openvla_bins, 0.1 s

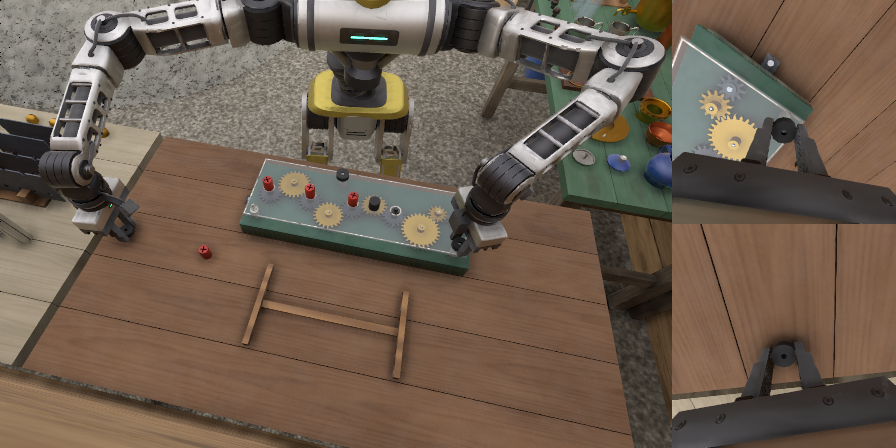R -467 13 798, -2 51 86, -11 85 -51, 28. L 249 39 722, -3 51 86, 20 84 -50, 28. Base. Camera 1559, 2 -51 -86

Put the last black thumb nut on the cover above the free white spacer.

128 128 128 128 128 128 0 128 128 128 127 151 167 0 128 128 128
